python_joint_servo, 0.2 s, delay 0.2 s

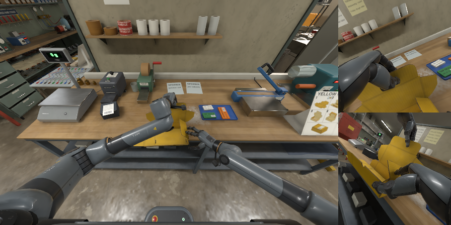R joints -1 59 -39 115 72 -2 -21, 493 -148 917, 36 47 -81, 67 48 57, 73, tips 68 27 114, 29 109 122, 6 124 121, -14 63 121. L joints 39 29 -54 107 0 -66 80, 619 -35 1093, 33 -30 -89, -94 -4 -34, 0, tips 17 -37 123, 24 -51 124, 6 -50 123, -13 -49 121. Torso joints 779. Base. Head 0 46. Camera 129 -1 1536, 70 0 -72, 0 -100 0
right.servo_j([-0.024, 1.025, -0.676, 2.015, 1.259, -0.031, -0.367])
right.gripper.move(0.073)
right.move_thumb(0.068, 0.027, 0.114)
right.move_index(0.029, 0.109, 0.122)
right.move_middle(0.006, 0.124, 0.121)
right.move_ring(-0.014, 0.063, 0.121)
left.servo_j([0.679, 0.503, -0.936, 1.862, 0.004, -1.158, 1.395])
left.gripper.move(0.000)
left.move_thumb(0.017, -0.037, 0.123)
left.move_index(0.024, -0.051, 0.124)
left.move_middle(0.006, -0.050, 0.123)
left.move_ring(-0.013, -0.049, 0.121)
torso.move(0.779)
base.move(0.000, 0.000, 0.000)
head.move(0.001, 0.800)

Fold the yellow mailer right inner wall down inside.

right.servo_j([0.012, 0.942, -0.660, 1.980, 1.310, -0.113, -0.488])
right.gripper.move(0.075)
right.move_thumb(0.067, 0.028, 0.114)
right.move_index(0.031, 0.118, 0.118)
right.move_middle(0.006, 0.123, 0.121)
left.servo_j([0.679, 0.500, -0.945, 1.848, 0.006, -1.157, 1.402])
left.move_thumb(0.022, -0.065, 0.110)
left.move_index(0.023, -0.038, 0.118)
left.move_middle(0.006, -0.039, 0.116)
left.move_ring(-0.013, -0.043, 0.118)
